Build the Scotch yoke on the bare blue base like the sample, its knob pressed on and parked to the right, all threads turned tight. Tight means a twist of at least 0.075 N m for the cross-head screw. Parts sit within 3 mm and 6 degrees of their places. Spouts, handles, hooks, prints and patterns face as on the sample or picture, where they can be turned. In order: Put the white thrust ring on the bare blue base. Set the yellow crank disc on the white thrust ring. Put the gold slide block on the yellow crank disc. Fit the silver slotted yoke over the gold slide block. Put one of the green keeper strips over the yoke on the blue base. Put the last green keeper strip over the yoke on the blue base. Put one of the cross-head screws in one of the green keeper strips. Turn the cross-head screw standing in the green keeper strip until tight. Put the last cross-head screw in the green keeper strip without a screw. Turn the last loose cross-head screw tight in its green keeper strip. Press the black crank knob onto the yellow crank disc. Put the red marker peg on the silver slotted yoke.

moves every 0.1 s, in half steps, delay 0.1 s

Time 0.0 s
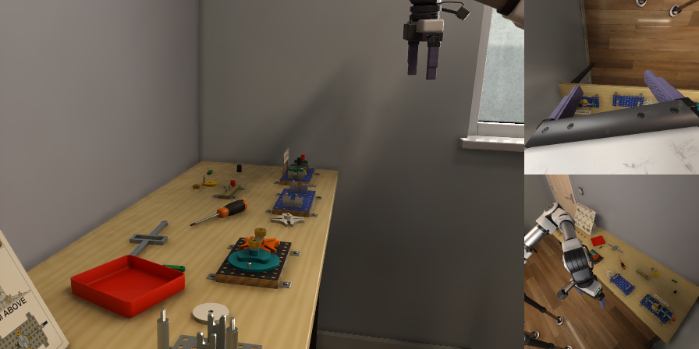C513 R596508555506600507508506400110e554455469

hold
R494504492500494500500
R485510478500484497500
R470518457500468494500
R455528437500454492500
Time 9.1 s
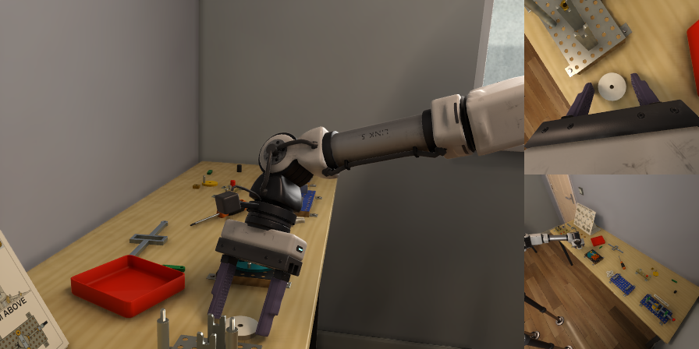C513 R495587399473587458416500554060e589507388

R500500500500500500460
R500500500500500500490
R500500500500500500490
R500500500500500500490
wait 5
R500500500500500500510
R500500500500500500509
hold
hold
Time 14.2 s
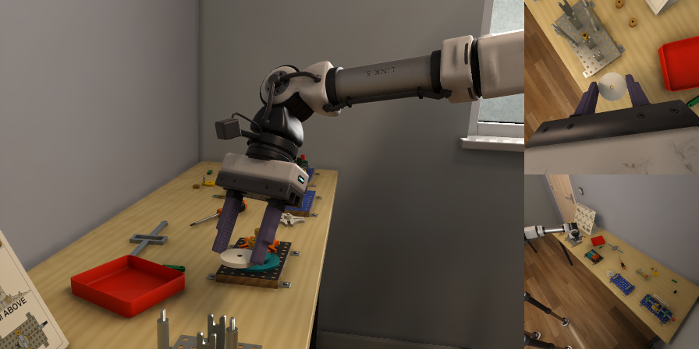C513 R494564400473587458416499554049e590495388

B529470494
B534466493
B537462492
B540459492
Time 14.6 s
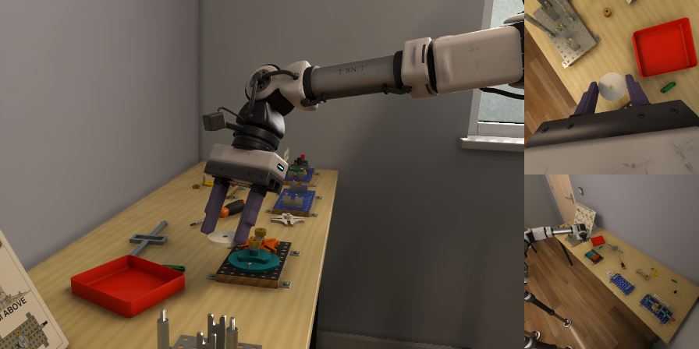C513 R487564421472587459417500556049e583495405

B541458492
B542457491
B541457491
B540459492
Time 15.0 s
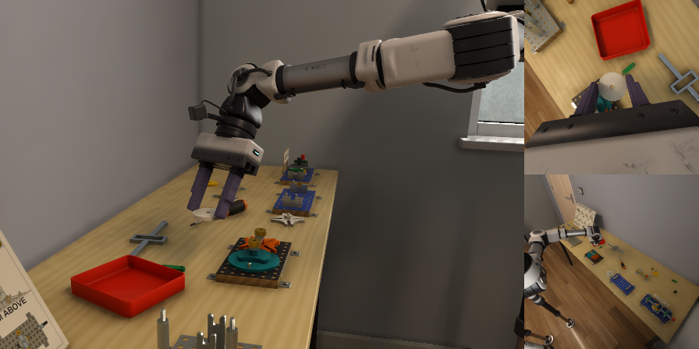C513 R479564445471587459418500557049e573495431

B537462492
B534465493
B530469494
B525474495
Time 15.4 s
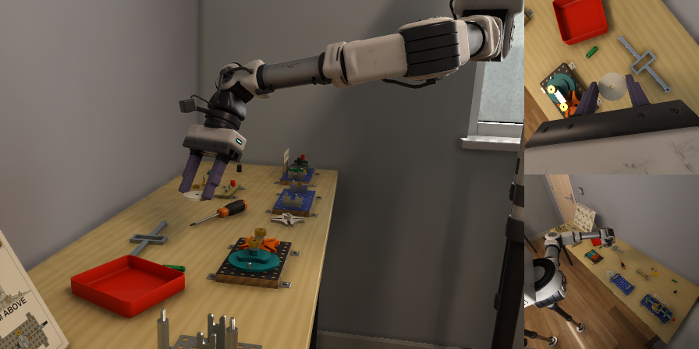C513 R469564475470587460420500560049e565495455

B520480495
B514486497
B507492499
hold
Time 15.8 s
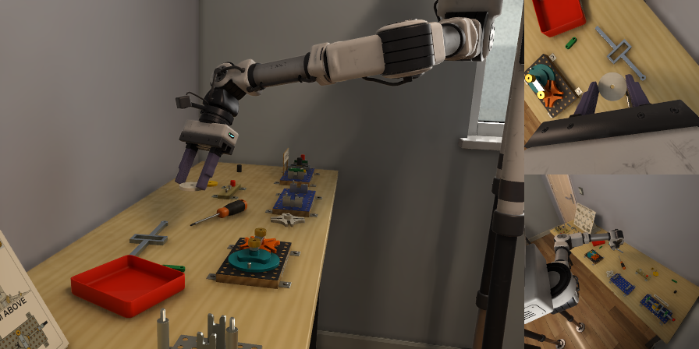C513 R465564489469586460420500561049e560495468

hold
hold
hold
hold
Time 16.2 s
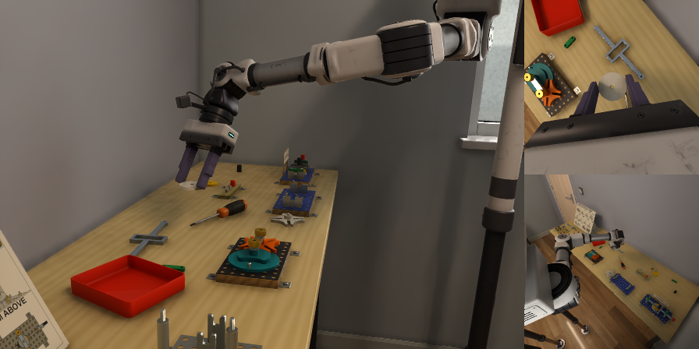C513 R465564490469587460420500561049e560495469

hold
hold
R513496513500506500500
R529492531500514500500
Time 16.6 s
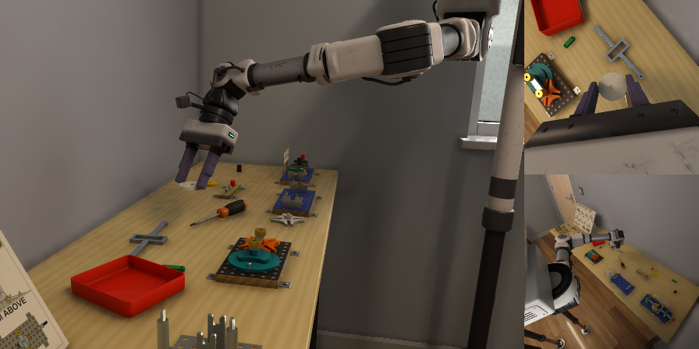C513 R465564491469587460421500561049e560495469

R549488550500524500500
R563488567500532500500
R573490577499538499500
R578496584500538497500
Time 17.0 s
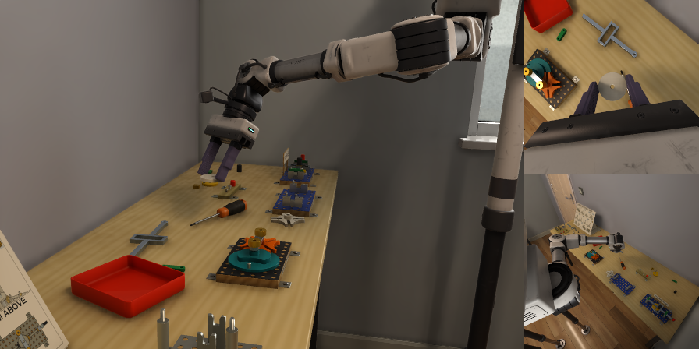C513 R476562502462586467434500575049e566493465

R579506585501540499500
R581514584500540500500
R581518584500540500500
R579522585501538499500
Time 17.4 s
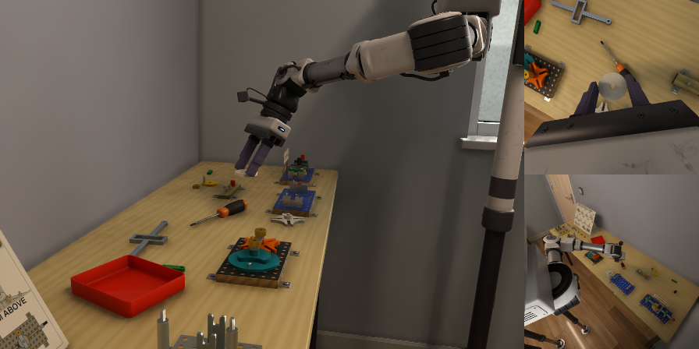C513 R491562517455586477454500589049e572492461

R578528584501538499500
R578534581500538500500e500510500
R575538575500536500500
R568540568500532497500
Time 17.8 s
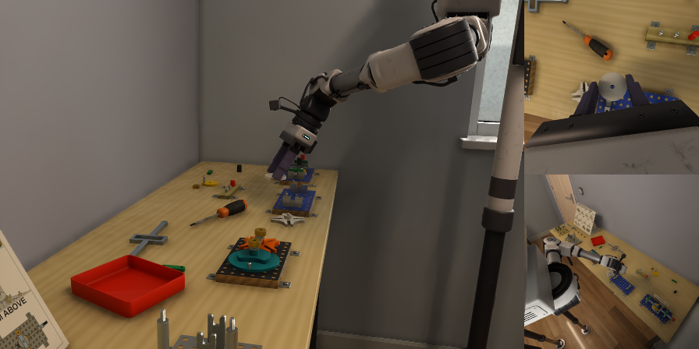C513 R510569537450586492484500599049e574495460

R549532553500524497500
R533522535500518500500
R517512517
R506504506
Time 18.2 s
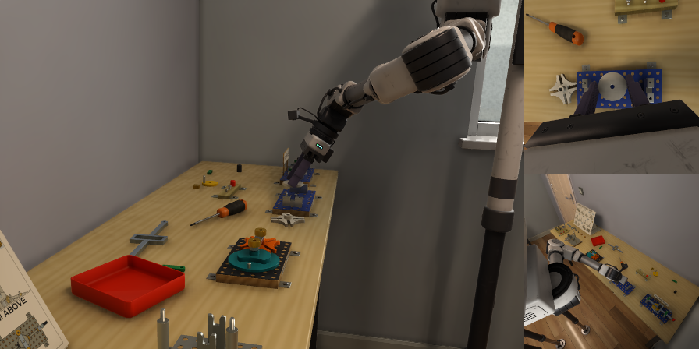C513 R520575546450586500501500600049e572499462

hold
hold
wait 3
R503508500
R507518501
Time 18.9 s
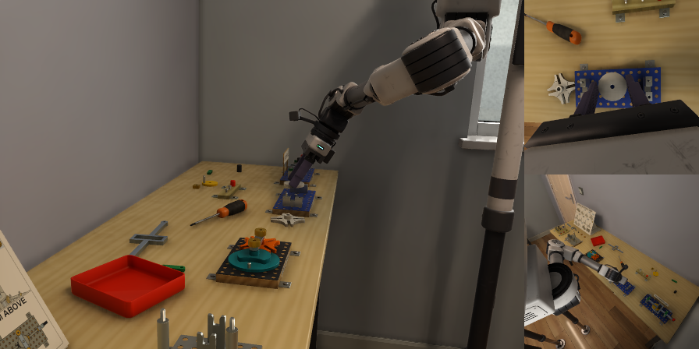C513 R520575547450586500501500600049e572500462

R507520501
R506518500
hold
R501504501
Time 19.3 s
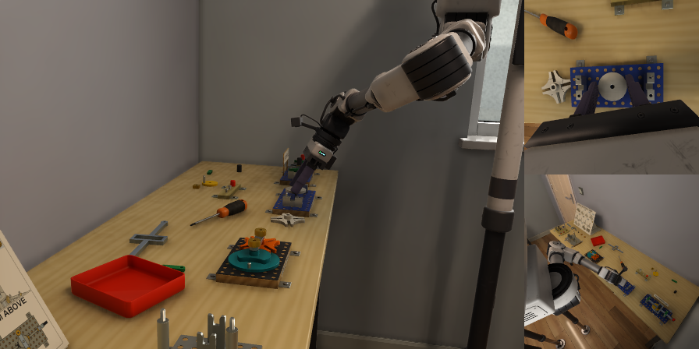C513 R521579547450586500501500600049e573502462

hold
R500500500
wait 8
R500504500
R501506499
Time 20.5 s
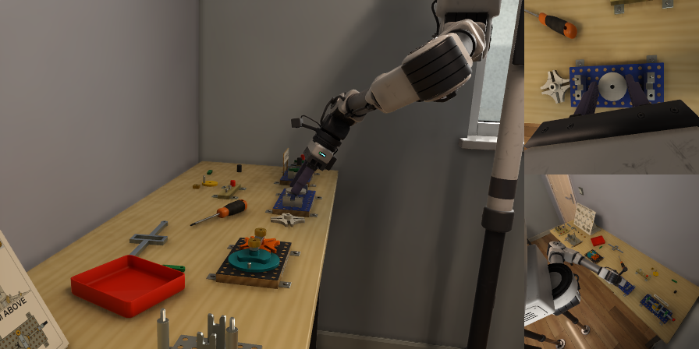C513 R521579547450586500500500600049e573503462

R501508499
R500508500
R500506500
R500504500
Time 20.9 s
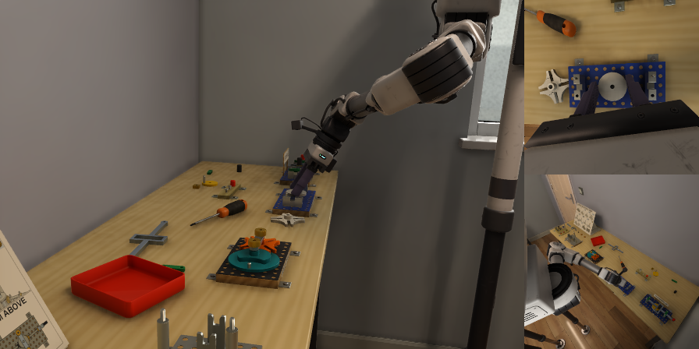C513 R521581547450586500501500600049e573503462

hold
hold
R500504500
R500510500
